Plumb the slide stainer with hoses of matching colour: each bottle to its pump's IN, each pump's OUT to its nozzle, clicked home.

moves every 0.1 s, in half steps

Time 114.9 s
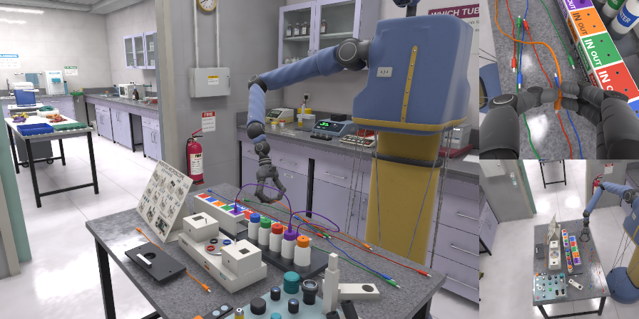C515 R538646601515583446405497469003t500487658i515511659m485514660e530522743

R509468410458526494500
R509468412457526496500
R508470414458526498500
R508472414457526500500
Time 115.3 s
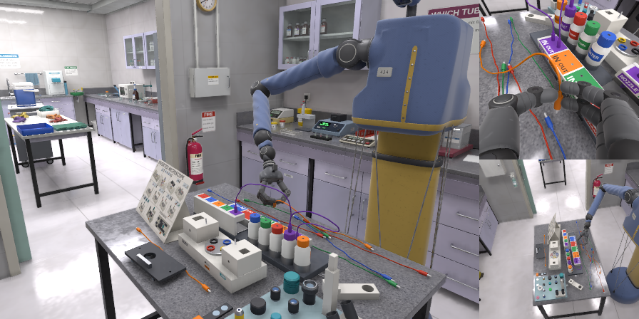C515 R539639581506563423401495488003t500487658i515511659m485514660e534531743

R509476417458526503500
R508480419457528505500
R505486421458528507500
R502494427459526510500e570626469
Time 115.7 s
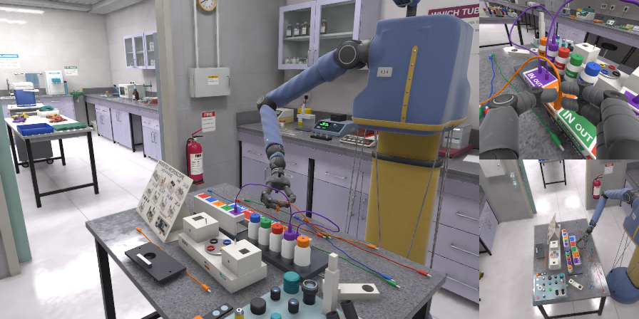C515 R539635563489538408401492509003t500487658i515510659m485514660e545553740

R499504432459524510500e576628458
R497514440460520511500e579624451
R497522453468514513500e568600452
R499526468477508510500
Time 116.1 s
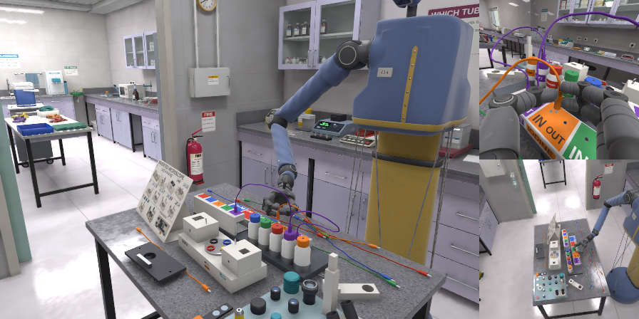C515 R538636550475511404403490524003t500487658i515510659m485514660e559577730

R498522481
R500514491
R501506498499502502500
hold
